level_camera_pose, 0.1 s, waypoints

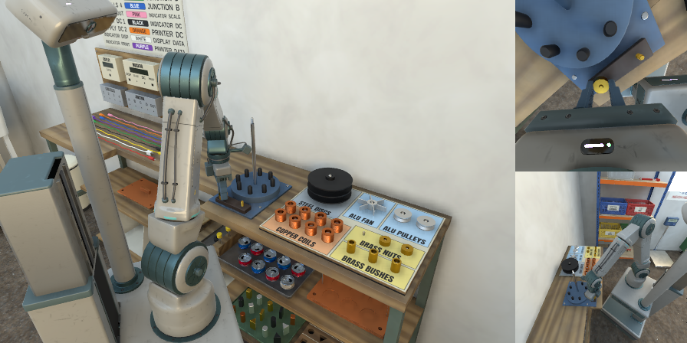R -136 628 981, 0 100 -1, 30 -1 -95, 27. Base. Camera 668, -2 49 87, 100 4 0
R466657495500600499530499405027 B500500500

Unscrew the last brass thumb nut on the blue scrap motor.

R466657495500600500583500445016
